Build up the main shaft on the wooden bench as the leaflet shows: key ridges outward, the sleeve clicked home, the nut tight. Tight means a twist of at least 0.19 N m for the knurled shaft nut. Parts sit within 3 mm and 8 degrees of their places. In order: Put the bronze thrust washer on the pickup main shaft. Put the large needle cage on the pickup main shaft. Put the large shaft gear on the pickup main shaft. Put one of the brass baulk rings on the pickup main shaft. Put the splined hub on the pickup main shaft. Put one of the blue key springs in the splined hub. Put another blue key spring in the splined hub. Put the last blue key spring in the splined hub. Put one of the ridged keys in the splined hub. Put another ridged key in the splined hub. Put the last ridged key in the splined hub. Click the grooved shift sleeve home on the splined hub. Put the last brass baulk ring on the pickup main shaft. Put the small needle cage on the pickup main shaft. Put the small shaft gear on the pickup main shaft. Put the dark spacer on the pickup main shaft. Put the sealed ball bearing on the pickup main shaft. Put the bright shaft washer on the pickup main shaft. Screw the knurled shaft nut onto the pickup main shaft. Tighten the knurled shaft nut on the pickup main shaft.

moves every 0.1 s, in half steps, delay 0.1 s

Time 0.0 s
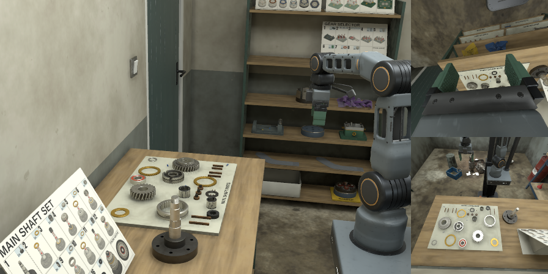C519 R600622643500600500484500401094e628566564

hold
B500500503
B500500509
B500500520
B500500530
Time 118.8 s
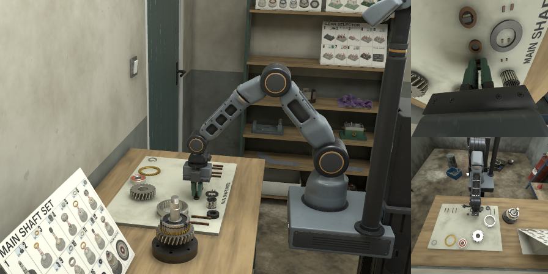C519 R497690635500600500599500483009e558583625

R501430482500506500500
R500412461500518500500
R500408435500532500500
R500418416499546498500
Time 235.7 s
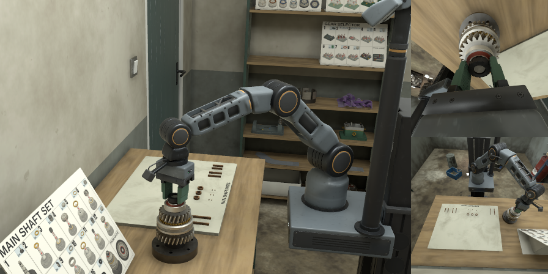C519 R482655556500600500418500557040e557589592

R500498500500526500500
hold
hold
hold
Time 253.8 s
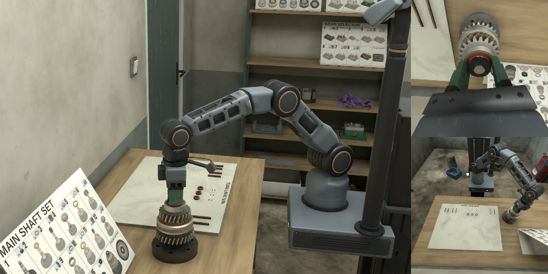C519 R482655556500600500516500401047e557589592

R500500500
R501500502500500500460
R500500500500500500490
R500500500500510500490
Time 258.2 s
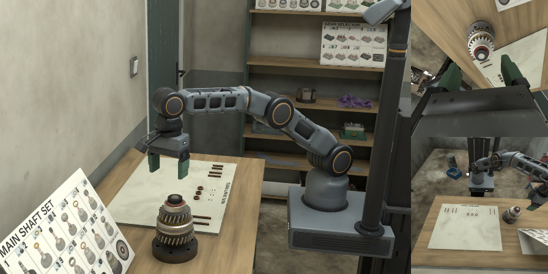C519 R478632548500600500411500546084e552597588

R498504494
hold
hold
hold
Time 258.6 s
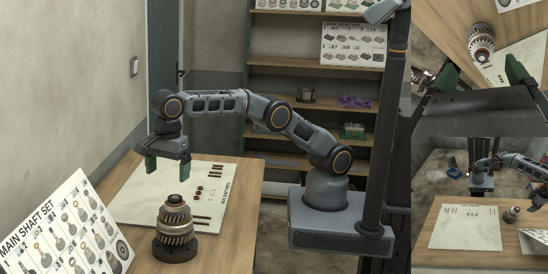C519 R478633547500600500411500546094e550599586

hold
hold
hold
hold
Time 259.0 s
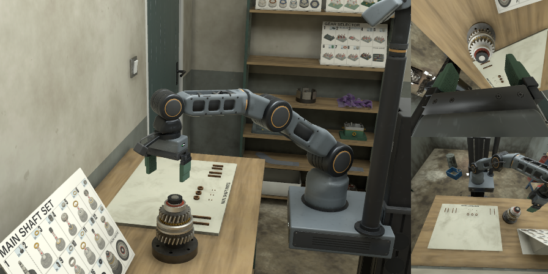C519 R478632547500600500411500546094e550599586

hold
hold
hold
hold
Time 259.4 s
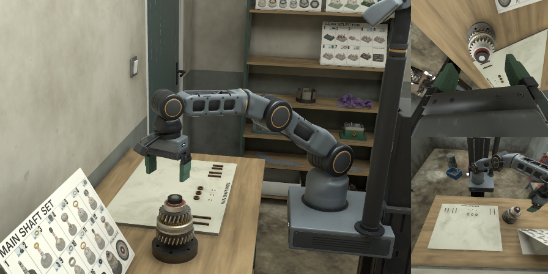C519 R478632547500600500411500546094e550599586

done
